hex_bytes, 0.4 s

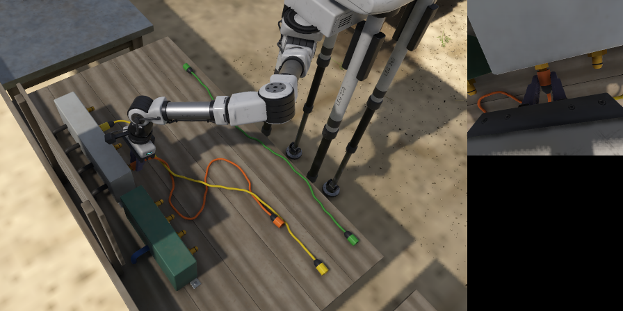R -234 1062 704, -18 98 -12, -60 -1 80, 22. Base. Camera 1133, 5 82 58, 100 -6 0

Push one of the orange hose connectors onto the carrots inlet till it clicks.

87C80281C800800800FFF800800800
